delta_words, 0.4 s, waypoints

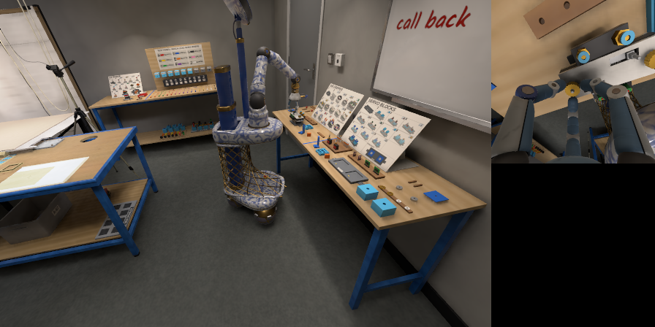R 356 583 1717, -1 100 2, -71 1 -71, 27, tips 0 -22 146, 19 11 146, -19 11 146. Base. Camera 1392, -5 53 85, 100 9 0

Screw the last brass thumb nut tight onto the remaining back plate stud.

R right 1 down 2 away 1 ccw 44 tipright 1 open 1t500500500i500500500m500500500 B499500500
